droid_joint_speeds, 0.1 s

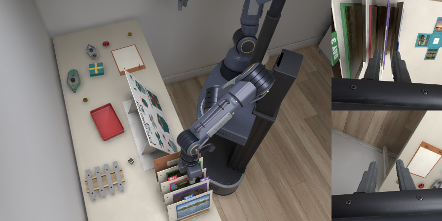R joints -26 7 -7 88 -18 87 34, 409 -187 375, 7 2 -100, 25 97 4, 30. L joints 17 -22 -52 108 -41 64 -12, 28 570 242, -18 17 -97, -69 68 24, 18. Torso joints 580. Base. Camera -51 975 1394, 22 -47 -85, -90 -43 0

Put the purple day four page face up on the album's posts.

[0.00, 0.00, 0.00, 0.00, 0.00, 0.00, 0.00, 0.73, -0.26, 0.11, -0.41, 0.07, -0.03, -0.27, -0.02, 0.83, 0.001, 0.000, 0.000, 0.00]
